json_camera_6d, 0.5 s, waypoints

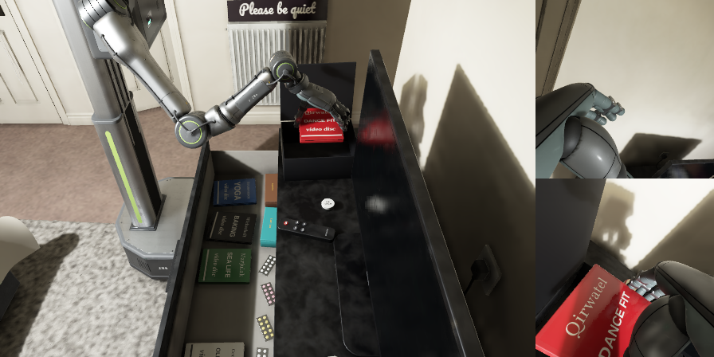R 170 -178 1314, 6 72 69, 100 -3 -5, 114, tips 18 -19 144, 26 130 145, 4 130 146, -14 129 143, -34 122 123. L 139 -904 1167, 1 95 -33, -100 3 6, 114, tips 18 13 147, 25 -124 148, 5 -125 149, -15 -125 145, -33 -123 122. Camera 1898, -3 -72 -70
{"right": {"position": [0.170, -0.178, 1.314], "rotation": [0.014, -0.691, 0.723, 0.998, -0.032, -0.051], "gripper": 0.114, "thumb": [0.018, -0.019, 0.144], "index": [0.026, 0.130, 0.145], "middle": [0.004, 0.130, 0.146], "ring": [-0.014, 0.129, 0.143], "little": [-0.034, 0.122, 0.123]}, "left": {"position": [0.139, -0.904, 1.167], "rotation": [-0.068, -0.324, -0.944, -0.998, 0.029, 0.062], "gripper": 0.114, "thumb": [0.018, 0.013, 0.147], "index": [0.025, -0.124, 0.148], "middle": [0.005, -0.125, 0.149], "ring": [-0.015, -0.125, 0.145], "little": [-0.033, -0.123, 0.122]}}

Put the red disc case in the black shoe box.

{"right": {"position": [0.177, -0.163, 1.341], "rotation": [-0.014, -0.698, 0.716, 0.999, -0.037, -0.017], "gripper": 0.114, "thumb": [0.017, 0.000, 0.148], "index": [0.026, 0.113, 0.150], "middle": [0.004, 0.126, 0.147], "ring": [-0.015, 0.122, 0.145], "little": [-0.034, 0.123, 0.122]}, "left": {"position": [0.138, -0.904, 1.166], "rotation": [-0.069, -0.322, -0.944, -0.998, 0.028, 0.064], "gripper": 0.114, "thumb": [0.018, 0.013, 0.147], "index": [0.025, -0.124, 0.148], "middle": [0.005, -0.125, 0.149], "ring": [-0.015, -0.125, 0.145], "little": [-0.033, -0.123, 0.122]}}
